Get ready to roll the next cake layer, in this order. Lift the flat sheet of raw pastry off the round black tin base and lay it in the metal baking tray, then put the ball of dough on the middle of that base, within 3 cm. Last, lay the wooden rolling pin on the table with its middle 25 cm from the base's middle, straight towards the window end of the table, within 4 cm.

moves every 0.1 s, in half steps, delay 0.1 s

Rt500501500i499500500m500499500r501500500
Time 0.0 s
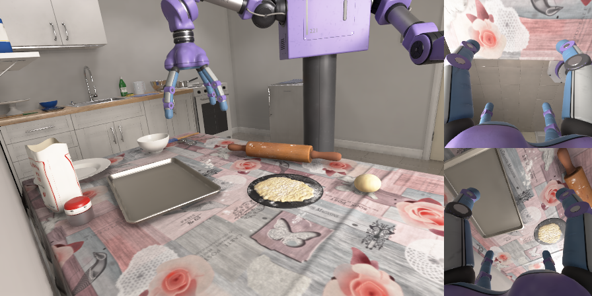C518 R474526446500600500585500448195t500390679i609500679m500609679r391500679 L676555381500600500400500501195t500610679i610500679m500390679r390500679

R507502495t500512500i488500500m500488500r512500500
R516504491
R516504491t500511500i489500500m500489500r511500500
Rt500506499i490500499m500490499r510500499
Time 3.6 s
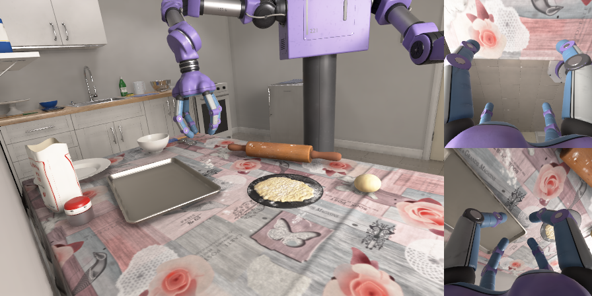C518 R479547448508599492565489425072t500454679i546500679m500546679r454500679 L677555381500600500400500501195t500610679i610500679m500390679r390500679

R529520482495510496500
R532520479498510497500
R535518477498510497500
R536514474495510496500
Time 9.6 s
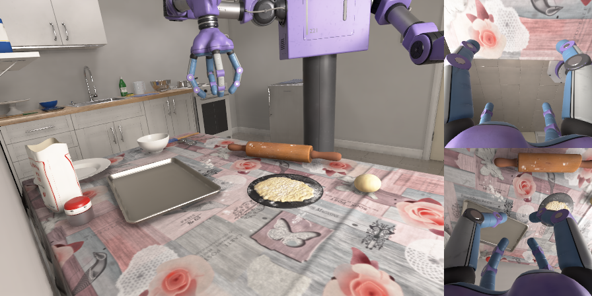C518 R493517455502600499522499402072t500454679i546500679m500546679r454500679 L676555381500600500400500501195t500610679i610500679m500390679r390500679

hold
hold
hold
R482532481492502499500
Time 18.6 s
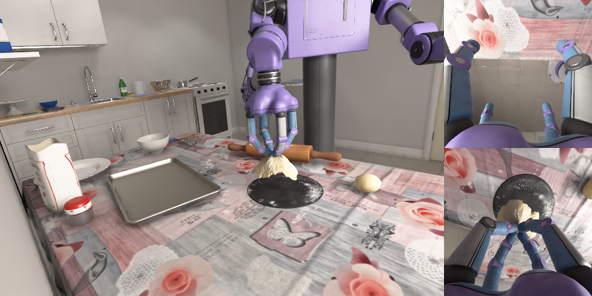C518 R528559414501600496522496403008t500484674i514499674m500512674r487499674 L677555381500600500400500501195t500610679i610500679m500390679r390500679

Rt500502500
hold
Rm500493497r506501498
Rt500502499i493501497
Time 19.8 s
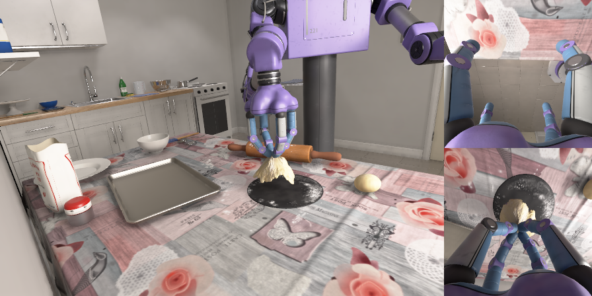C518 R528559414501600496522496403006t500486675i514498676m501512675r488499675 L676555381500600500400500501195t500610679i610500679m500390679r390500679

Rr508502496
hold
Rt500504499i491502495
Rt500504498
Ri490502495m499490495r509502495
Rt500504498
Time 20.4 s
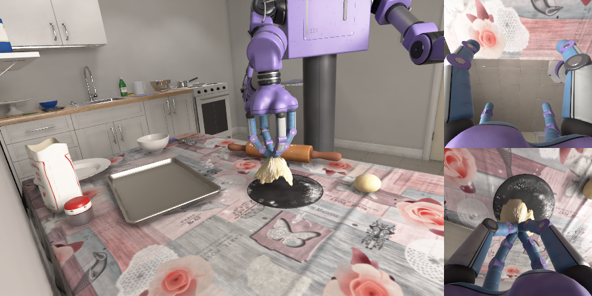C518 R528559414501600496522496403005t500486676i514498676m501511676r488498676 L676555381500600500400500501195t500610679i610500679m500390679r390500679

hold
Ri490502494
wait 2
R477500509
R452500515
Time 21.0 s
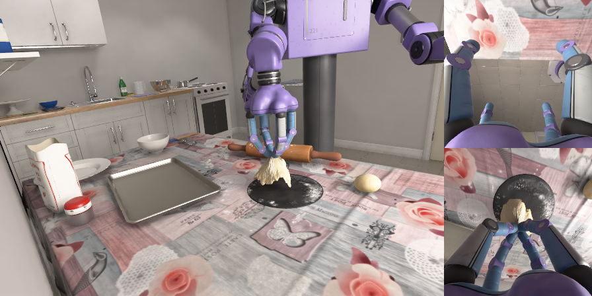C518 R528559414501600496522496403005t500486676i513498677m501511676r488498676 L676555381500600500400500501195t500610679i610500679m500390679r390500679

R424500525
R408498529503500500500
R399498531
R397500532
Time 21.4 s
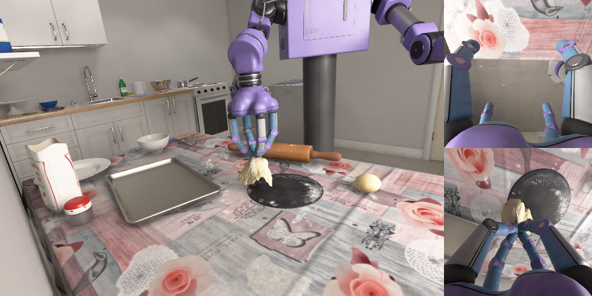C518 R514559419500600497522497402005t500486676i513498677m501511676r488498676 L677555381500600500400500501195t500610679i610500679m500390679r390500679

R396500533
R396500533502500499500
R397498532
R397498532
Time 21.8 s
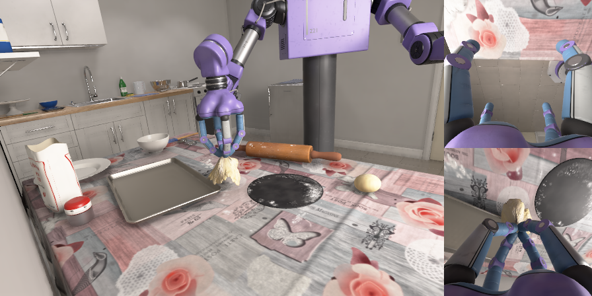C518 R492559426500600498522498402005t500486676i513498676m501511676r488498676 L676555381500600500400500501195t500610679i610500679m500390679r390500679

R396498533501500502500
R396500533
R397498532
R398500533
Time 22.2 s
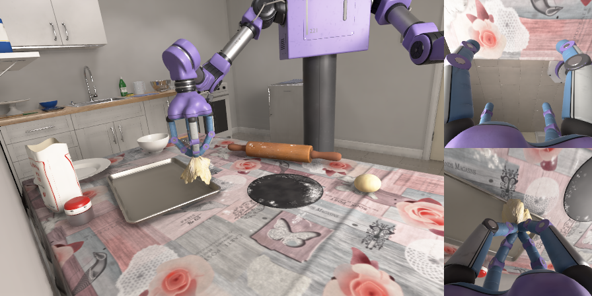C518 R470559433500600499522499402005t500486676i513498676m501511676r488498676 L676555381500600500400500501195t500610679i610500679m500390679r390500679

R403508530500500500500
R414520527
R436538521501500502500
R458554513
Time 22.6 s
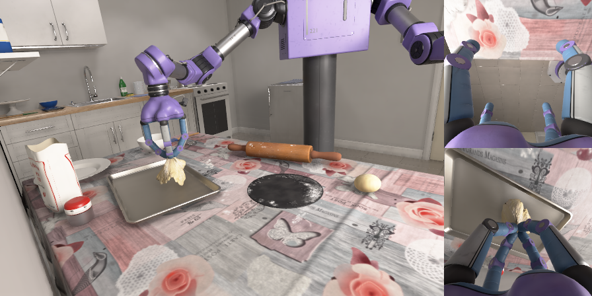C518 R449561439501600500522499403005t500487676i513498676m501511676r488498676 L676555381500600500400500501195t500610679i610500679m500390679r390500679

R476562507
R484562504
R492552503r509502495
R497540500
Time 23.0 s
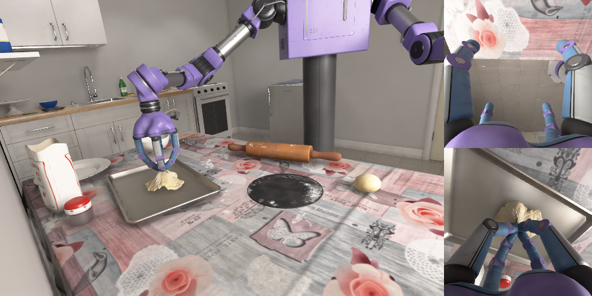C518 R442573442500600500522500403005t500487676i513498676m501511676r488498676 L676555381500600500400500501195t500610679i610500679m500390679r390500679

R500532500i490502494
R501528502
R503518500
hold
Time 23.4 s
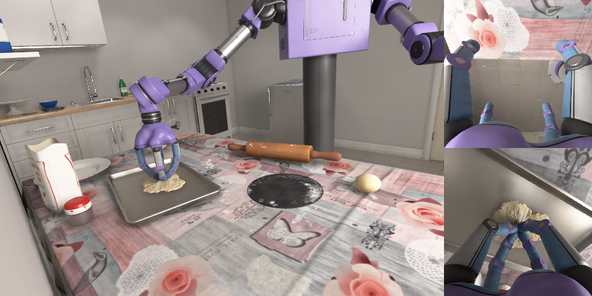C518 R441580442500600500522500403005t500487676i513498676m501511676r488498676 L676555381500600500400500501195t500610679i610500679m500390679r390500679

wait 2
R500504500t500502498i492502495m499493495r506502496
R500502500t500498500i499502498m499500498r500502499
R501498502t500481503i518502502m499520502r481502503
R501492502t500470503i534502503m499536503r466502503
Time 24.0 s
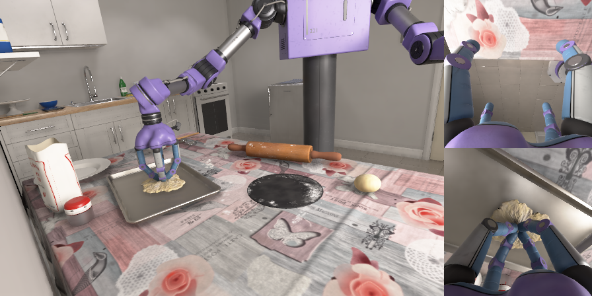C518 R441580442500600500522500403007t500486675i514498676m501512676r487499675 L677555381500600500400500501195t500610679i610500679m500390679r390500679

R504472499t500470502i538501503m500539503r458501503
R509448496t500479500i525500501m500526501
R521426492t500490500i510500500m500511500r487500500
R536416489r499500500
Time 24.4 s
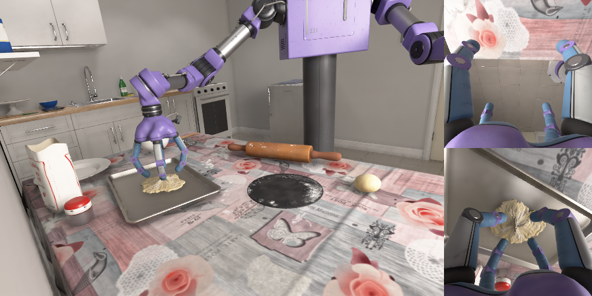C518 R443573441499600500522500402077t500452678i549500679m500549678r448500679 L676555381500600500400500501195t500610679i610500679m500390679r390500679

R562428483r503500500
R584452477502500496500r503500500
R601478472
R605494469502500496500
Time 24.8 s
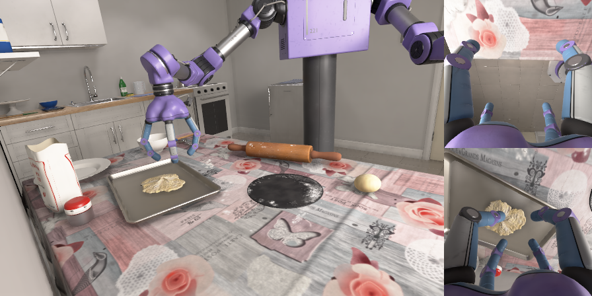C518 R457560437500600500522500402080t500450678i550500679m500550678r450500678 L677555381500600500400500501195t500610679i610500679m500390679r390500679

R607500470
R605500469503500498500
R605500469503500498500
R607500470
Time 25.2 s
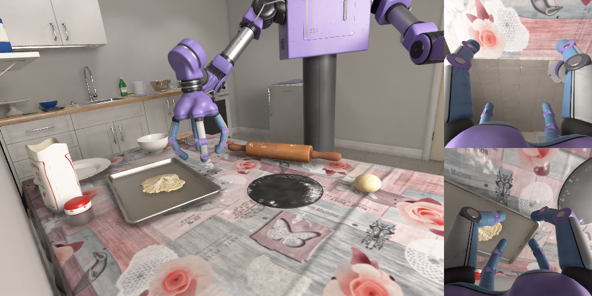C518 R480559431501600501522501402080t500450678i550500679m500550678r450500678 L676555381500600500400500501195t500610679i610500679m500390679r390500679

R607500470500500497500
R605500469502500496500
R605502469
R605500471
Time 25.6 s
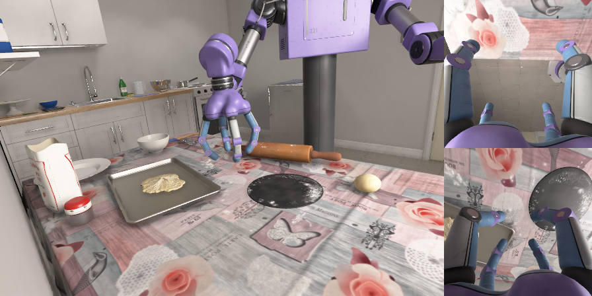C518 R503559425503600502522501402080t500450678i550500679m500550678r450500678 L676555381500600500400500501195t500610679i610500679m500390679r390500679

R605500471502500499500
R605500469
R605502469502500499500
R605500471502500499500
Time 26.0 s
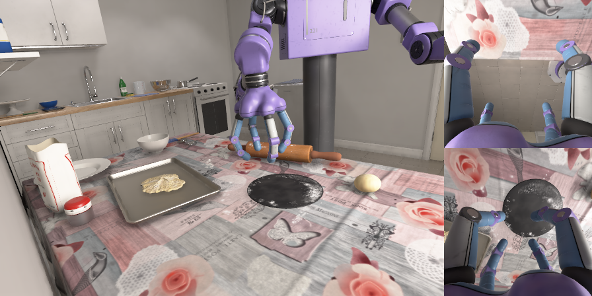C518 R525559418504600503522502402080t500450678i550500679m500550678r450500678 L676555381500600500400500501195t500610679i610500679m500390679r390500679

R605500471500500497500
R605500471
R605500471500498497500
R605500471
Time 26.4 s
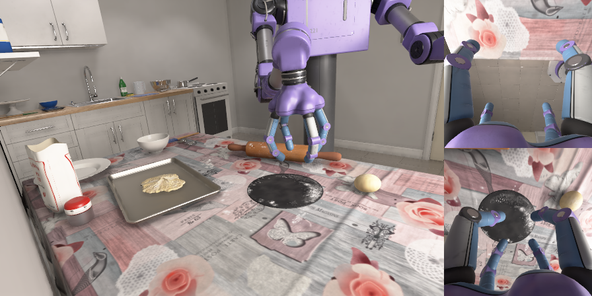C518 R548559412506600504522502402080t500450678i550500679m500550678r450500678 L676555381500600500400500501195t500610679i610500679m500390679r390500679

R604504470502500499500
R604508470
R601514472502500499500
R593518475504500499500
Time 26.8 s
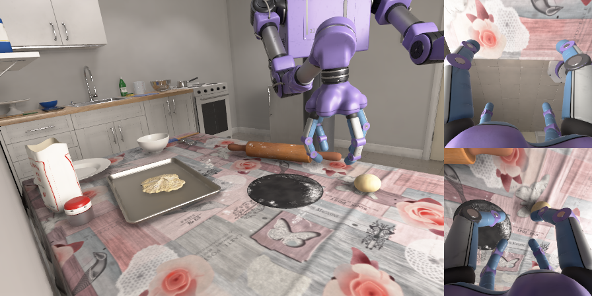C518 R570561406506600506522504403080t500450678i550500679m500550678r450500678 L676555381500600500400500501195t500610679i610500679m500390679r390500679

R574516479
R548512485
R523506494499500498500
hold
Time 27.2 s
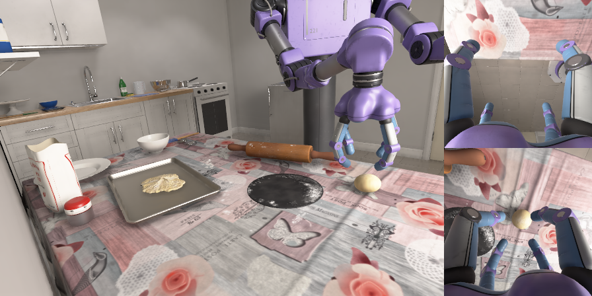C518 R584564402506599508522507403080t500450678i550500679m500550678r450500678 L677555381500600500400500501195t500610679i610500679m500390679r390500679

hold
hold
R500500500
R500504500
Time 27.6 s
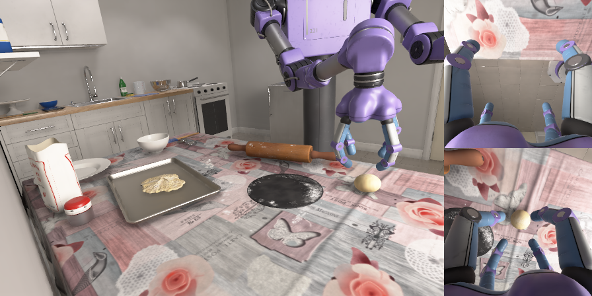C518 R585564402507599508522506403080t500450678i550500679m500550678r450500678 L676555381500600500400500501195t500610679i610500679m500390679r390500679

R502522499
R504540499
R506546498
R504542499
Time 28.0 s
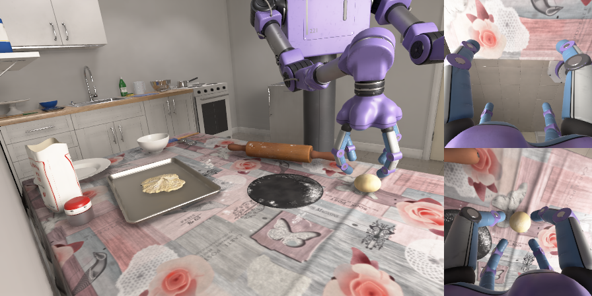C518 R585570402507599508522507403080t500450678i550500679m500550678r450500678 L677555381500600500400500501195t500610679i610500679m500390679r390500679

R504540502
R504538502
R504534502
R502530503
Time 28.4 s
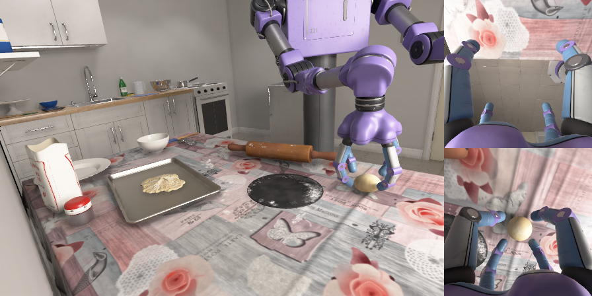C518 R586578402507599508522507403080t500450678i550500679m500550678r450500678 L676555381500600500400500501195t500610679i610500679m500390679r390500679

R501518502
hold
hold
Rt500505500i495500500m500495500r505500500
Rt500511500i488500500m500489500r511500500
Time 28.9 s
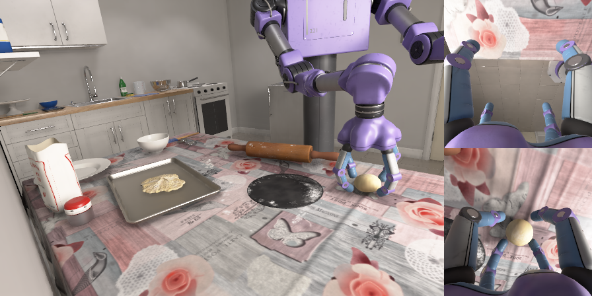C518 R586581402507599508522506403080t500450678i550500679m500550678r450500678 L676555381500600500400500501195t500610679i610500679m500390679r390500679

Rt500511500r511500500
Rt500511500i488500500m500489500r511500500
Rt500501500i498500500m500498500r501500500
Rt500503499i493500498m500493498r506500498
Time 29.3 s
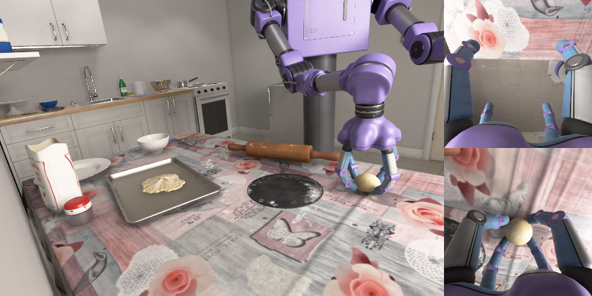C518 R586581402507599508522506403059t500462678i539500679m500541679r460500679 L676555381500600500400500501195t500610679i610500679m500390679r390500679

Rt500504500i494500500m500494500r505500500
Rt500504500m500495500r505500500
Rt500504500m500495500
Rt500502499i495500498m500495498
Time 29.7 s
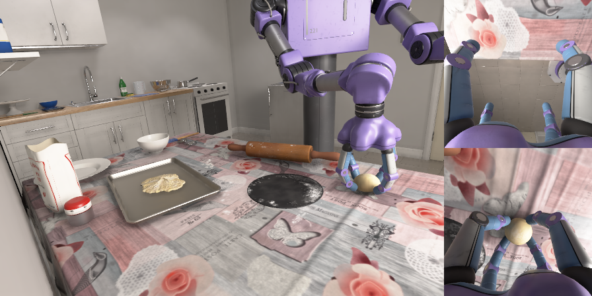C518 R586581402507599508522506403054t500464679i536499680m500538679r462500680 L676555381500600500400500501195t500610679i610500679m500390679r390500679

Rt500506498i490500496m500490496r509500497
Ri489500495m500489496r510500496
R498500501t500506498
R494484502
R491466501
R488452501i491501497
R487448502
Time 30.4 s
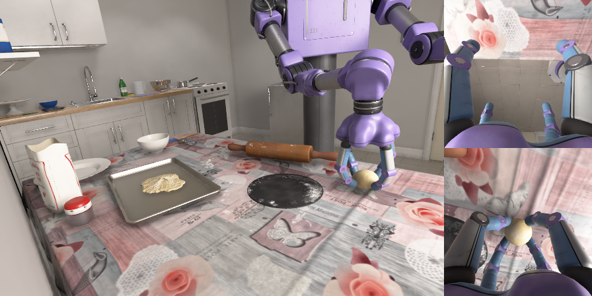C518 R585578402507599508522506403051t500466679i534499679m500536679r464500679 L676555381500600500400500501195t500610679i610500679m500390679r390500679

R487454502
R490464503
R496482501
R500494500t500505498
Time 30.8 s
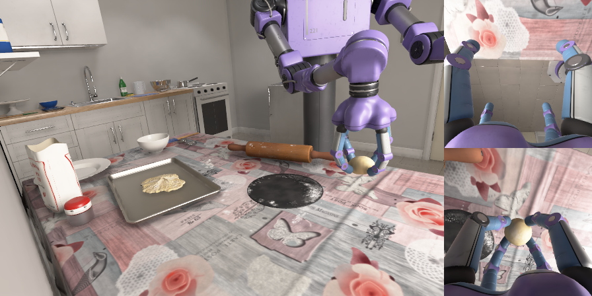C518 R583568403507599507522506403050t500466679i534500679m499535679r464500678 L676555381500600500400500501195t500610679i610500679m500390679r390500679

R500500500
hold
R496498501
R477498506
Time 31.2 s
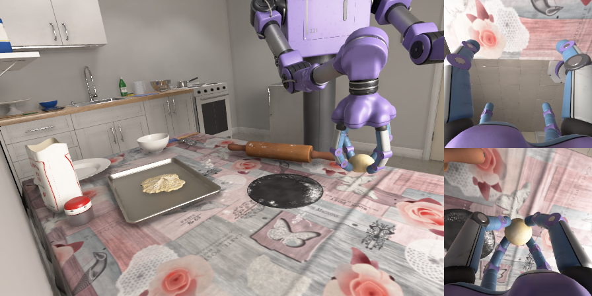C518 R583568403507599508522506403049t500466678i533500679m499535679r465500678 L676555381500600500400500501195t500610679i610500679m500390679r390500679

R454498511
R427498515
R408494519
R399496523
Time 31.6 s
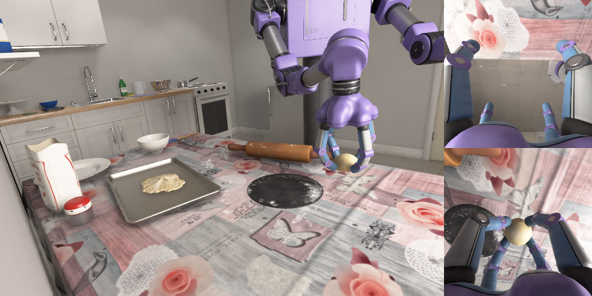C518 R571567406507599507522506403049t500466678i533500679m499535679r465500678 L677555381500600500400500501195t500610679i610500679m500390679r390500679

R396494523
R398496522
R400498522
R415512519
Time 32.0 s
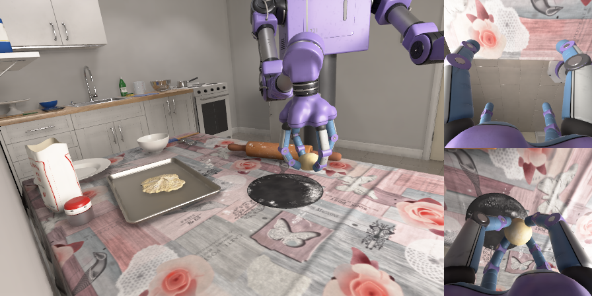C518 R549566411507599507522506403049t500467678i533500679m499535679r465500678 L676555381500600500400500501195t500610679i610500679m500390679r390500679

R436528514
R457542509
R470548507
R482544506
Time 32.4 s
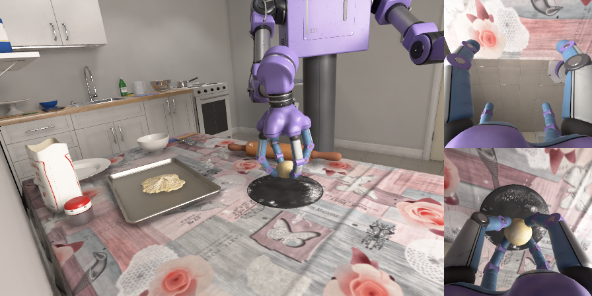C518 R536573413507599508522506403049t500467678i533500679m499535679r465500678 L676555381500600500400500501195t500610679i610500679m500390679r390500679

R491532501
R496524501
R500518500
R500512500
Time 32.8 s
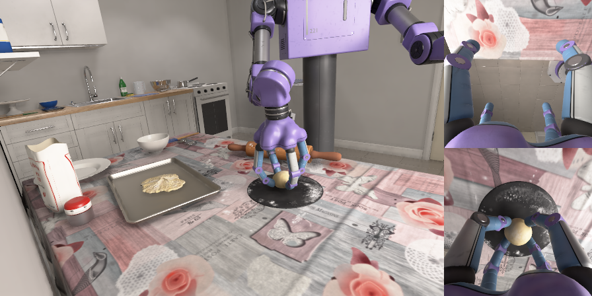C518 R534580414507599508522506403048t500467678i533500679m499535679r465500678 L676555381500600500400500501195t500610679i610500679m500390679r390500679

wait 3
Rt500499499i499500498m501498498r502500499
Rt500490500i509500500m501508500r492500500
Rt500484501i516500501m500514501r486500501
Ri517501501m500515501r485500501
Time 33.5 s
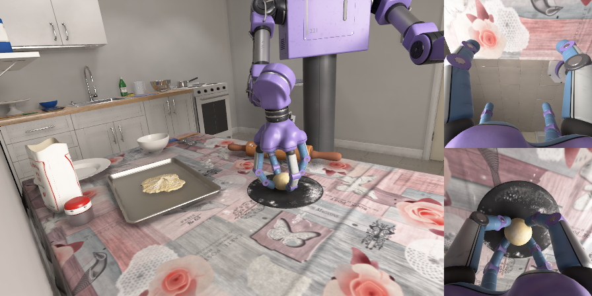C518 R535581414507599508522506403052t500464678i534499678m500536678r464500678 L676555381500600500400500501195t500610679i610500679m500390679r390500679

Ri511500500m500510500r490500500
Rm500504500r496500500
Ri501500500
R498496501t500494499i505500500m500505500r495500500
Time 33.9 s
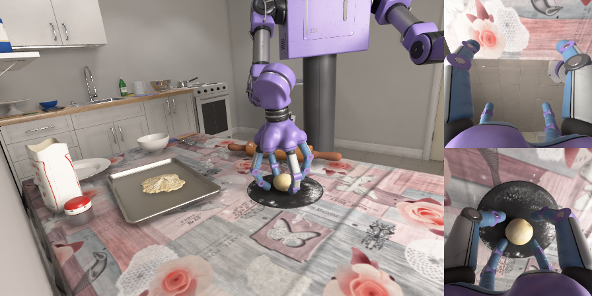C518 R535580414507599508522506403079t500451679i550500679m500550679r450500679 L676555381500600500400500501195t500610679i610500679m500390679r390500679

R498478501498500501500t500482500i517500500m500517500r483500500
R499456498496500501500t500481500i519500500m500519500r480500500
R497430495493500497500t500486500
R496418501492500499500
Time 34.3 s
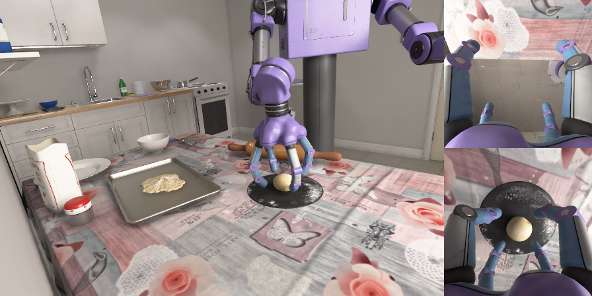C518 R534576414506600506522504403106t500436679i562500679m500562679r438500679 L676555381500600500400500501195t500610679i610500679m500390679r390500679

R503434528487500499500m500503500
R512464558486500500500
R515490583486500505500
R520504594489500508500
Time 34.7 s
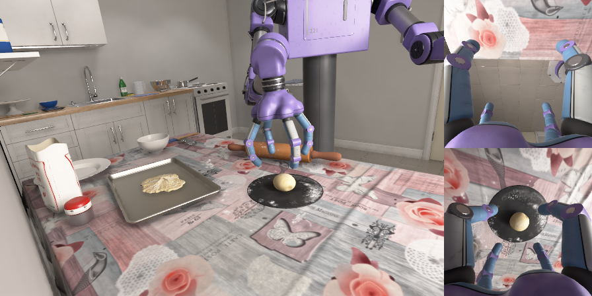C518 R535562419507600496522495403119t500431679i569500679m500569679r430500679 L677555381500600500400500501195t500610679i610500679m500390679r390500679

R523508601493500510500
R522504602493502510500
R519502602494502509500
R519500602496502508500
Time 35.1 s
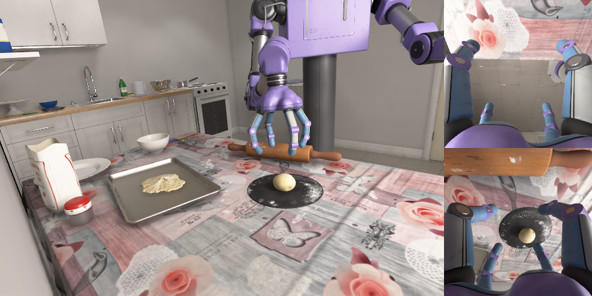C518 R539563439499599487522488403119t500431679i569500679m500569679r430500679 L676555381500600500400500501195t500610679i610500679m500390679r390500679

R519500602499500508500
R518500600500500507500
R516500597503502505500
R514500588508502504500
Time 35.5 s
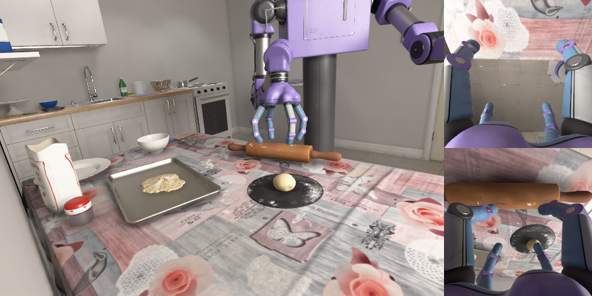C518 R542562461493598484523486404119t500430679i569500679m500569679r430500679 L677555381500600500400500501195t500610679i610500679m500390679r390500679

R512500568
R509500547507502503500
R504500526
hold
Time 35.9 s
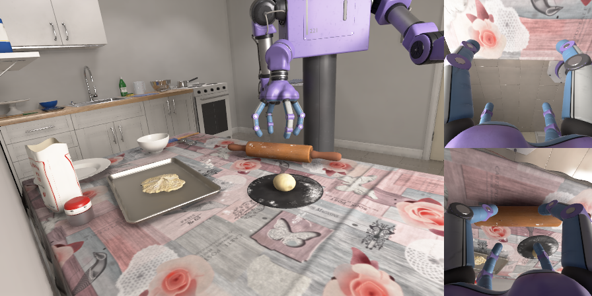C518 R544561476491599487522489403119t500430679i569500679m500569679r430500679 L676555381500600500400500501195t500610679i610500679m500390679r390500679

hold
hold
R500520497500500500500
R498540494497500500500
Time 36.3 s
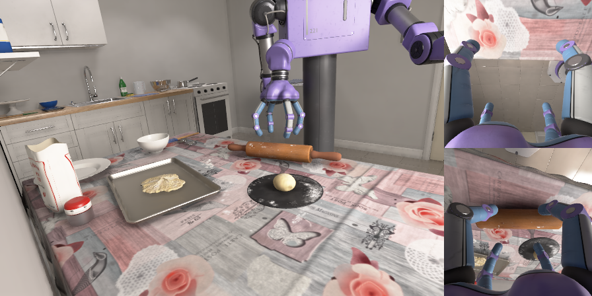C518 R545561477490599488522491403119t500430679i569500679m500569679r430500679 L677555381500600500400500501195t500610679i610500679m500390679r390500679

R495546493496500501500
R495542493496500501500
R495540493
R494540495497500500500
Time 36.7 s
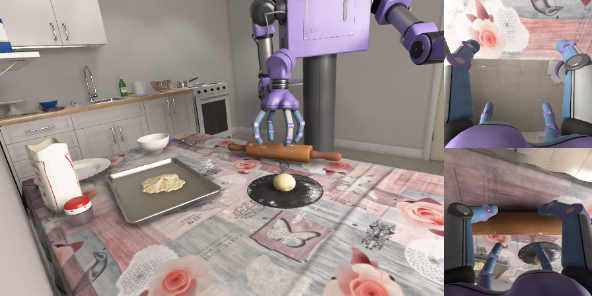C518 R544570475490599487521489403119t500430679i569500679m500569679r430500679 L677555381500600500400500501195t500610679i610500679m500390679r390500679

R497536495
R497530495
R498518497
hold
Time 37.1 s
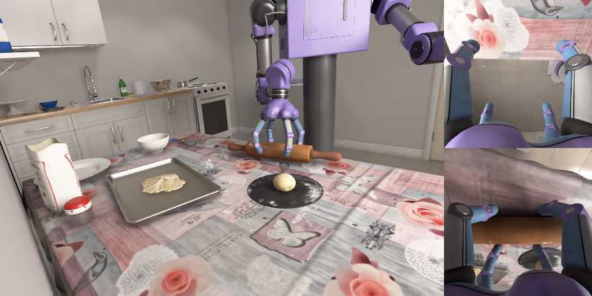C518 R543578474490599486521488403119t500430679i569500679m500569679r430500679 L677555381500600500400500501195t500610679i610500679m500390679r390500679

R501500502
Rt500506500i494500500m500494500r506500500
Rt500512500i488500500m500488500r512500500
Rt500512500i488500500m500488500
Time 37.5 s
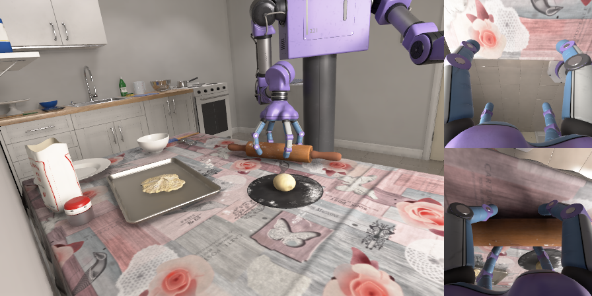C518 R543579474490598485521488403118t500431679i569500679m500569679r431500679 L676555381500600500400500501195t500610679i610500679m500390679r390500679

Rt500512500i488500500m500488500r512500500
Rt500512500i488500500m500488500r512500500
Rt500512500i488500500m500487500r512500500
Rt500504499i495500499m500494499r506500499
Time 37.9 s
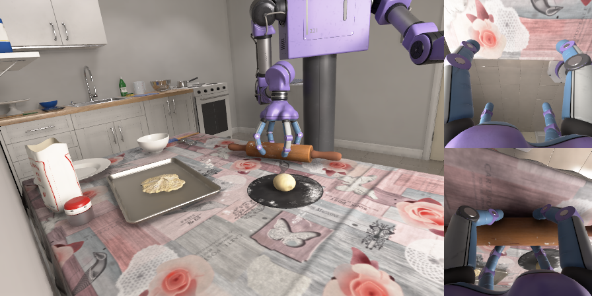C518 R543579474490598485521488403090t500446679i555500679m500555679r444500679 L676555381500600500400500501195t500610679i610500679m500390679r390500679

Rt500513495i482502494m502480493r519499494
Rt500522491i470502487m503467486r533498487
Rt500526489i466503485m503464484r536497485
R500494500t500524491i469506488m506468487r533493487
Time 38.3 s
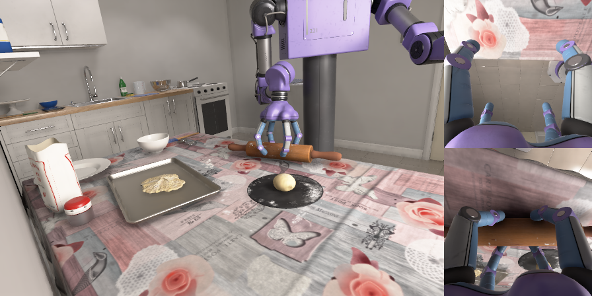C518 R543579474491598486521488403081t500449678i549496678m496550678r449504678 L676555381500600500400500501195t500610679i610500679m500390679r390500679

R500476497i472512489m509472489r530487488
R503456493i473514489m511473489r529484488
R503442490i473515489m512473489r529483488
R503434490i473516489r529481488
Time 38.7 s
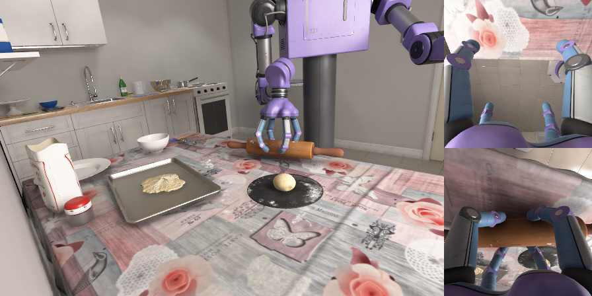C518 R543575474490598485521488403075t500451677i546493676m494546676r452508677 L676555381500600500400500501195t500610679i610500679m500390679r390500679

R501438492i473517489m513473489r529480488
R503454493i473518489m514473489r529478488
R502476496
R502490499i473520488m515473489r529476487
